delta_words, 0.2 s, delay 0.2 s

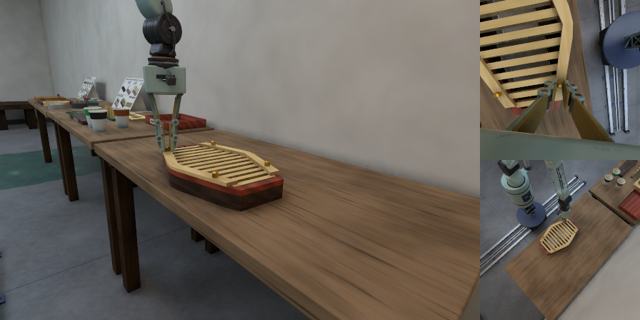R -229 217 874, 0 100 0, -94 0 -35, 15. Camera 307, 1 29 96, 100 -4 0

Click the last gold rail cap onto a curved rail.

R right 1 up 1 tipaway 0 open 11
